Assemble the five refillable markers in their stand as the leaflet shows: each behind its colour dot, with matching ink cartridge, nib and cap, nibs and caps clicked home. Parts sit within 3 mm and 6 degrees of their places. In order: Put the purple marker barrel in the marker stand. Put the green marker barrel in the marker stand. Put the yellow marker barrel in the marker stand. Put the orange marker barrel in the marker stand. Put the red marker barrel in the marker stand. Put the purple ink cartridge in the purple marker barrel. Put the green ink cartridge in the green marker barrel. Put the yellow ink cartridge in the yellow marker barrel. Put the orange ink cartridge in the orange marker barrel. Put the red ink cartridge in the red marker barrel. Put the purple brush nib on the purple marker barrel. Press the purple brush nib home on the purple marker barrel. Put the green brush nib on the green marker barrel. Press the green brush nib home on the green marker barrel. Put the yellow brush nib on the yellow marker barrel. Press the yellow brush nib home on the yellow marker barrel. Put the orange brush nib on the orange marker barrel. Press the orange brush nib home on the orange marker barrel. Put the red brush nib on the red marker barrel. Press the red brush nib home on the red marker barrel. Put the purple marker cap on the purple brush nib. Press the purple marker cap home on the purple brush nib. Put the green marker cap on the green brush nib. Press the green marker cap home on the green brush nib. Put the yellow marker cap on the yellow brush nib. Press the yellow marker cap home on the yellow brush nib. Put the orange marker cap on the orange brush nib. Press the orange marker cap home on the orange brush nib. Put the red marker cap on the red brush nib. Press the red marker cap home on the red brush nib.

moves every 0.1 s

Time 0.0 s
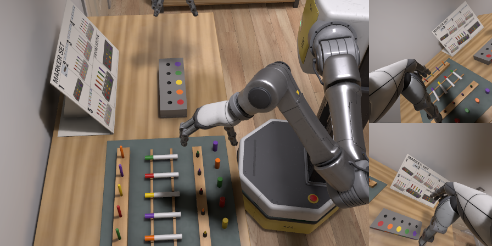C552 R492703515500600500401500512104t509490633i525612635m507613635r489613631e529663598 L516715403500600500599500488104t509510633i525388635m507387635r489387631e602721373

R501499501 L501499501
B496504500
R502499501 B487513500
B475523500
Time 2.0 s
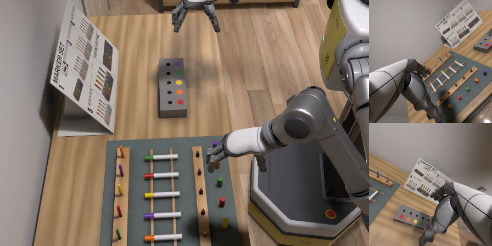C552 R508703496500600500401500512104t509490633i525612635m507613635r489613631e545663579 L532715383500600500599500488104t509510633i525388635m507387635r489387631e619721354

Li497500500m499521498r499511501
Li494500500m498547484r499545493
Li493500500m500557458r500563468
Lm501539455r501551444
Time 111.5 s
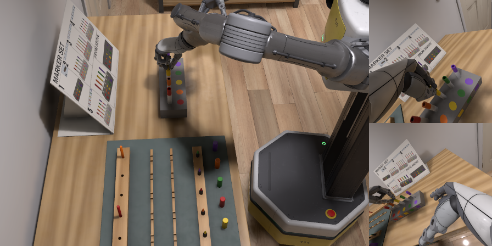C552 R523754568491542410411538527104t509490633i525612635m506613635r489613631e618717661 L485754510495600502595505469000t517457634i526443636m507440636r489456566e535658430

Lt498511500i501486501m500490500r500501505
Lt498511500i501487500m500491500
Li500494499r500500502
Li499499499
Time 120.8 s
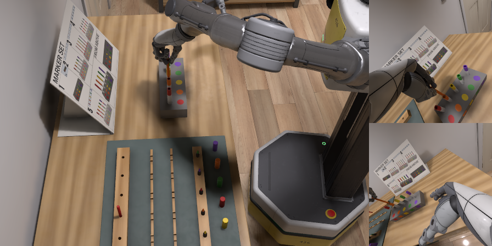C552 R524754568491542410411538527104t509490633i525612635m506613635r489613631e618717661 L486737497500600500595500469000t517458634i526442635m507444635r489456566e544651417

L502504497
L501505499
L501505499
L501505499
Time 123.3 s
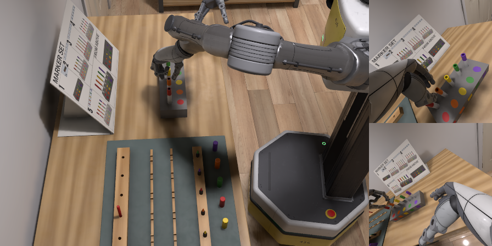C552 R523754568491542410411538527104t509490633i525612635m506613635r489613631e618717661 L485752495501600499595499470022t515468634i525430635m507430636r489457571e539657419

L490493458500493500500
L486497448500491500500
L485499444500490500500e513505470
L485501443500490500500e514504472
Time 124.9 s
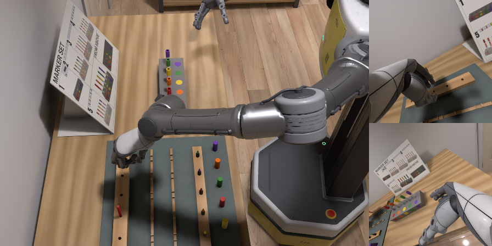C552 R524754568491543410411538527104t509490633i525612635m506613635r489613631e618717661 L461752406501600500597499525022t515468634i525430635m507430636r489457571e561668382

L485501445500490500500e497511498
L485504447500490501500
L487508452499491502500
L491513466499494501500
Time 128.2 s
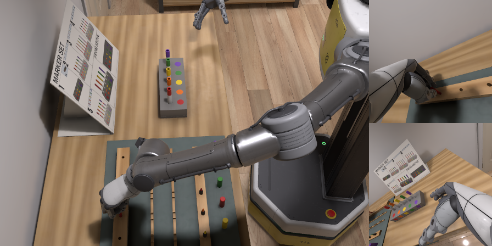C552 R523754568491543410411538527104t509490633i525612635m506613635r489613631e618717661 L454766380500600500591500541001t517460634i526441636m507444635r489457571e556680381

Lt500499500i500501500m499500500
Lt500496499i499501499m499500499r500500498
Lr500500497
Lt500495499i500503499m500503499r500500497
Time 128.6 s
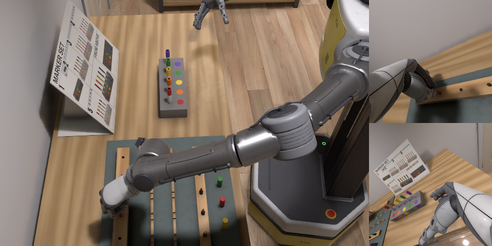C552 R523754568491543410411538527104t509490633i525612635m506613635r489613631e618717661 L454766380500600500591500541000t517459634i525441636m506444635r489457569e556680381

L501493501t500496499i500504499r500500497
L501484501t500497499
L501475500t500497499i499504499r500499498
L502468500t500497499m500500501
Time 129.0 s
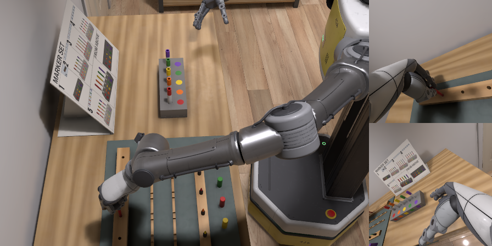C552 R523754568491543410411538527104t509490633i525612635m506613635r489613631e618717661 L454759380500600500591500541000t517458634i526442636m506446634r489456566e558677380

L503460505500501500500e506485500
L505454512500503500500e508480501
L509457525500505500500
L514466538500507500500
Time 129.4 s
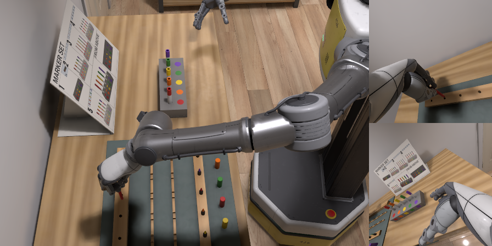C552 R524754568491543410411538527104t509490633i525612635m506613635r489613631e618717661 L456742387499600500593501536000t517458634i526442636m506446635r489456566e562670380

L517479548500510499500
L518488553500511499500
L518493556500511499500e499489506
L519495556501511499500e497489508
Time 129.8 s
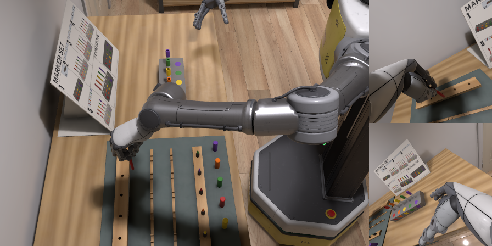C552 R523754568491543410411538527104t509490633i525612635m506613635r489613631e618717661 L463738408500600499598500522000t517458634i526442636m506446635r489456566e565664380

L520495556501511500500e496490509
L520495556501511500500e494491510
L520494556500512499500
L519494556500512499500
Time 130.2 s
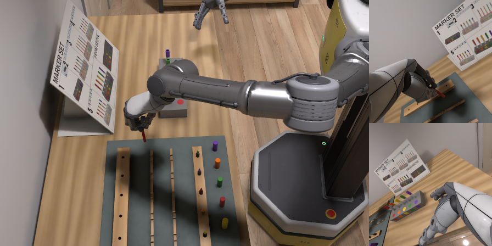C552 R524754568491543410411538527104t509490633i525612635m506613635r489613631e618717661 L470736432500600500600500506000t517458634i526442636m506446635r489456566e564659384

L519494555501511500500
L519495555501511500500e488491518
L519495555501511499500e486490521
L519495555500511499500e484491523
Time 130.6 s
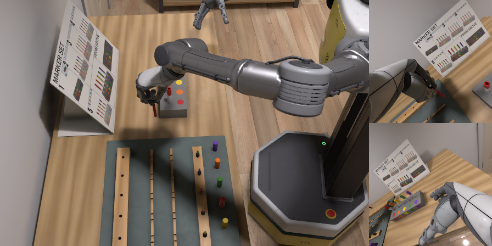C552 R524754568491543410411538527104t509490633i525612635m506613635r489613631e618717661 L477734455500600500600500490000t517458634i526442636m506446635r489456566e559655390

L519495555500511500500e484492523
L519496555500511500500t500496499i499504499m500501499e484492525
L519498553501511500500e484493527
L518501549501511500500
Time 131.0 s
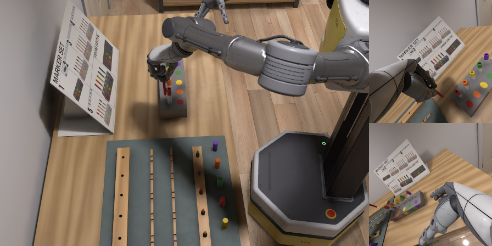C552 R524754568491543410411538527104t509490633i525612635m506613635r489613631e618717661 L484733477500600500597500474000t517458634i526442636m506446635r489456566e553652400

L514506536501508500500
L508511521501504500500
L504511508501502500500
hold
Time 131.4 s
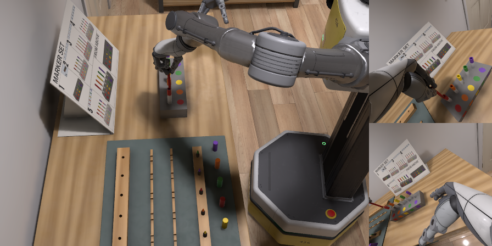C552 R523754568491543410411538527104t509490633i525612635m506613635r489613631e618717661 L486737486500600500595500469000t517458634i526442636m506446635r489456566e549652406

L501500499
L501499499500500500500
hold
hold
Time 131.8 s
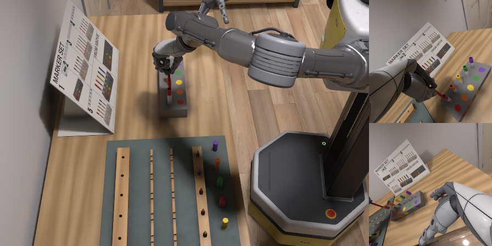C552 R524754568491543410411538527104t509490633i525612635m506613635r489613631e618717661 L486737486500600500595500468000t517458634i526442636m506446635r489456566e548652407

hold
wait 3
L501499498
L501499497
hold
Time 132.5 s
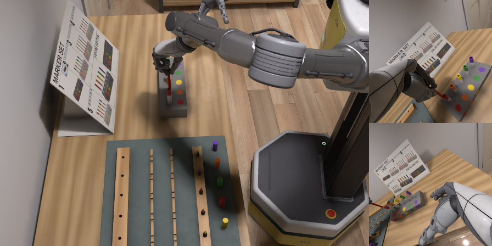C552 R524754568491543410411538527104t509490633i525612635m506613635r489613631e618717661 L486737486500600500595500468000t517458634i526442636m506446635r489456566e549652406

hold
hold
L501500500
L500500501
L500501501
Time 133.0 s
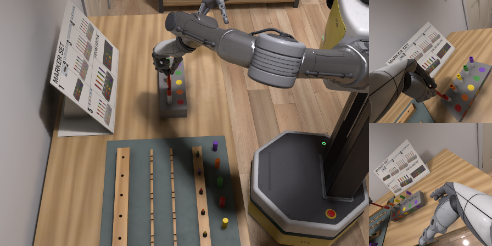C552 R524754568491543410411538527104t509490633i525612635m506613635r489613631e618717661 L486737486500600500595500468000t517458634i526442636m506446635r489456566e548652406

L500501501
L500503500
L501504500i499504498m500499500
L501505499
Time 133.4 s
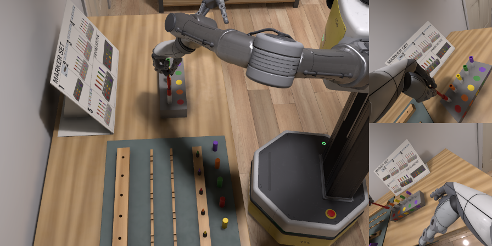C552 R524754568491543410411538527104t509490633i525612635m506613635r489613631e618717661 L486739486500600500595500468000t517458634i526443636m506446635r489456566e548653407

L501505499i499503499m500501500
L501504499
hold
hold
hold
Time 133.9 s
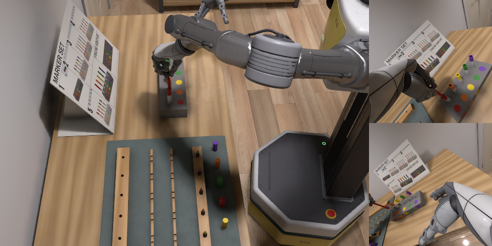C552 R523754568491543410411538527104t509490633i525612635m506613635r489613631e618717661 L486740486500600500595500469000t517458634i526442636m506446635r489456566e547653407

L503505498501500502500
L504512498501500503500
L503521498
L502527499e490509508
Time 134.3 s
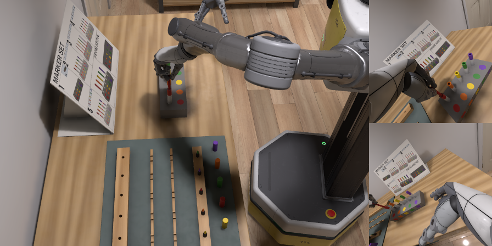C552 R524754568491543410411538527104t509490633i525612635m506613635r489613631e618717661 L486745486497600501595503469000t517458634i526442636m506446635r489456566e546655407

L501527499
L501521499i499503499
L501513499t500500499i500499499m500497500r500500501
L501506499t499506500i500493500m500490501r500501503
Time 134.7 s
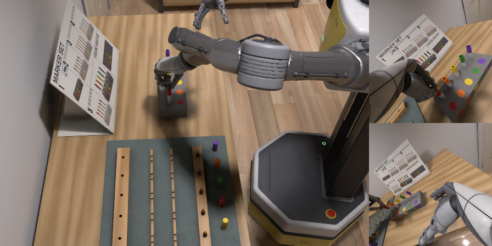C552 R523754568491543410411538527104t509490633i525612635m506613635r489613631e618717661 L486754486498600501595503468000t517458634i526442636m506446635r489456566e543658410

L501501499t498510500i500488500m500485500r500501505
Lm500487501
Li500494500m500492500
Lm500498500r500500501
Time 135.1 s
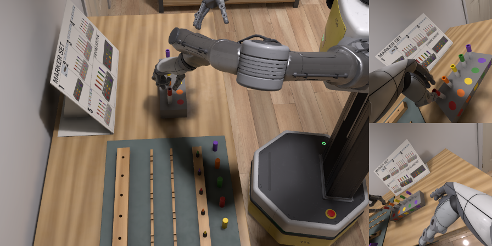C552 R524754568491543410411538527104t509490633i525612635m506613635r489613631e618717661 L486755486498600501595503468021t516468634i526430636m506430636r489457571e543659410

hold
L501498498i500501500
L502494497
L503489494
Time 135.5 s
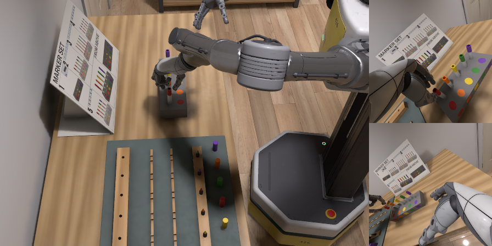C552 R523754568491543410411538527104t509490633i525612635m506613635r489613631e618717661 L486754486497600501595503469022t515468634i526430636m506430635r489457571e543658409

L504486486
L506486478
L506489477
L505493481
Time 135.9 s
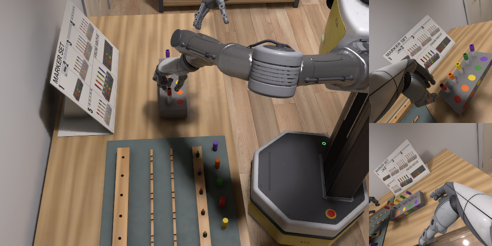C552 R524754568491542410411538527104t509490633i525612635m506613635r489613631e618717661 L488749479497600501595503469022t515468634i526431636m506430635r489457571e549656402

L503497489
L501499496500500500500
L501500500
hold
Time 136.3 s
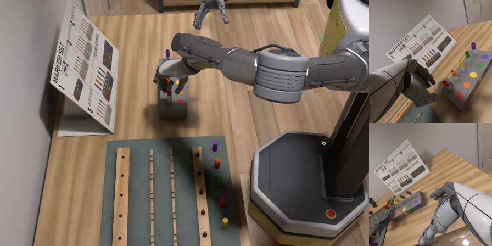C552 R523754568491543410411538527104t509490633i525612635m506613635r489613631e618717661 L489748476497600501595503469022t515468634i526431636m506430635r489457571e550657400

Li500499500
Lt499504501i499493501m500504497
Lt497517503i497480503m499517485
Lt495531501i494468501m499524464
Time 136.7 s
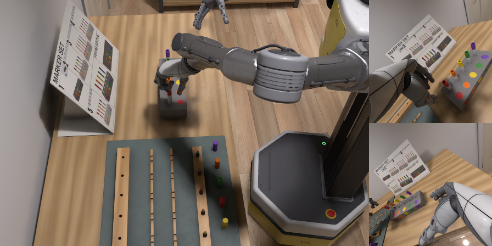C552 R524754568491543410411538527104t509490633i525612635m506613635r489613631e618717661 L489748476497600501595503469034t513480637i524415638m506443624r489457571e550657400

Lt495534498i495467497m500518458
Lt497525496i494479495m501503467
Li496490497m501500484
Li497497499
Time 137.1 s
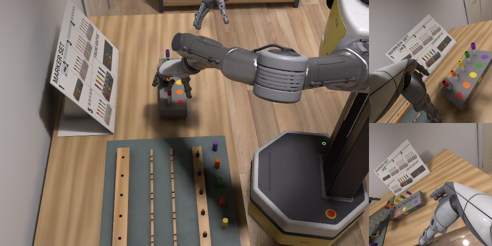C552 R524754568491543410411538527104t509490633i525612635m506613635r489613631e618717661 L489748476497600501595503469073t509510633i517387634m506454583r489457571e550657400

Lm500500496
hold
hold
L503499492t501496501i500505501e503498497
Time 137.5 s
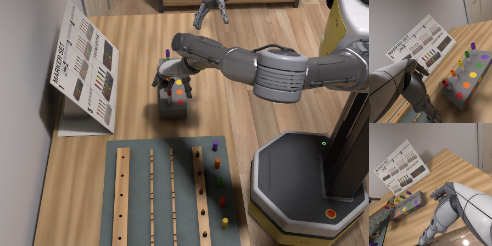C552 R524754568491543410411538527104t509490633i525612635m506613635r489613631e618717661 L489748476497600501595503469073t509510633i516388634m506453580r489457571e550657400

L506499484500499500500t501492501i500509501
L511501472500497500500t502490501i500510501
L514505462500496500500t502490500i500510500
L516509455500495499500t502490500i500510500
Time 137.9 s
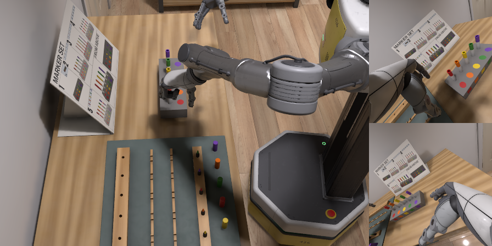C552 R524754568491542410411538527104t509490633i525612635m506613635r489613631e618717661 L493749466497600501596503472056t510499634i516400636m506453580r489457571e557657392

L517512453500495499500t502490500i500510500
L517514452500495499500t502490500i500510500e527510470
L517514453499495499500t502489500i500510500e528510472
L517514453499496499500t502490500i500511500
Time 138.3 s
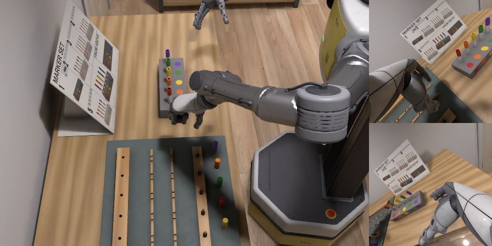C552 R524754568491543410411538527104t509490633i525612635m506613635r489613631e618717661 L500755445498600501598502479034t513484634i516415635m506453580r489457571e569661379

L518515453499496499500t502491500i500511500e533519470
L517515453500495499500t501492500i500511500e535518472
L517516453500495499500t501493500i500511500
L515518457500495499500t501492500i500505500
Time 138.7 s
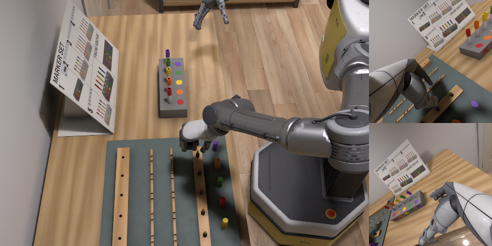C552 R524754568491543410411538527104t509490633i525612635m506613635r489613631e618717661 L508762425499600501599501486017t514475634i517429636m506453580r489457571e584669367

L513521464499496499500t501495500
L509521476i500506499m500500499r500500499e509511493
L505518488t500501500i500502500m500499500r499500500
L503511495500499500500t500498500m500500501r500500501
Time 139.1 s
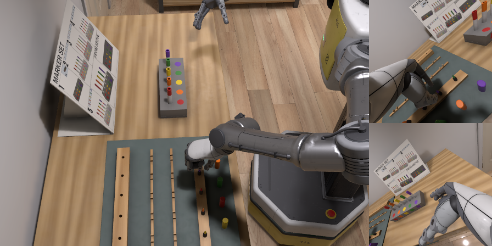C552 R524754568491543410411538527104t509490633i525612635m506613635r489613631e618717661 L511770417500600500599500488012t515471634i517432635m507453579r489457571e590673363

Li500501500m500500501r500500501
Lt500496499i500505499m500500498r500500498
Lt500498500i499500500m500499500r500500499
Lm500500501
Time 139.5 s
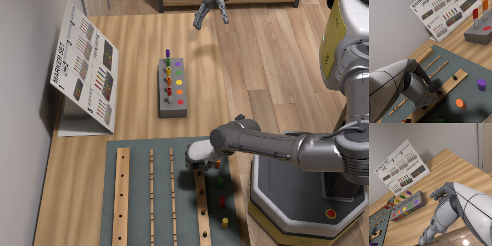C552 R524754568491543410411538527104t509490633i525612635m506613635r489613631e618717661 L511771416500600500599500489009t516468634i517433635m507453579r489457570e590673363

Lr500500501
L500499501i500499500
L500499502
hold
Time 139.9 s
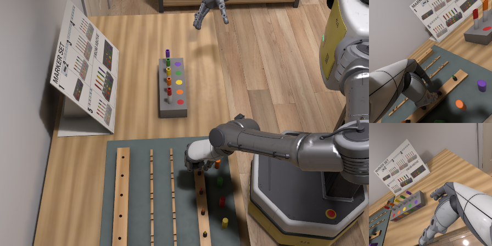C552 R523754568491543410411538527104t509490633i525612635m506613635r489613631e618717661 L511771417500600500599500489009t516468634i517432635m507453581r489457571e590673364

hold
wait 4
L501506501
L501514502
L501519502499500500500
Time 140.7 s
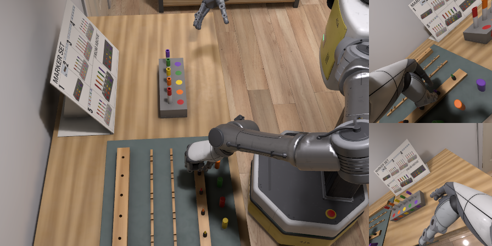C552 R524754568491543410411538527104t509490633i525612635m506613635r489613631e618717661 L511774417500600500599500489009t516468634i517432635m507453581r489457571e588674364

L501519501t500499500i500502500
L501513500t501496500i501505500
L501506500
Lt500496500i500505500
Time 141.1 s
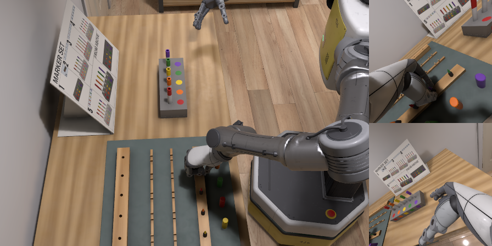C552 R523754568491543410411538527104t509490633i525612635m506613635r489613631e618717661 L511780417500600500599500489004t516465634i517436636m507453581r489457571e583675365

Lt501496500
Lt500501500i500502499
Lt500497499i501506498m500500498r500500498
Lt500496499m500500496r500500497
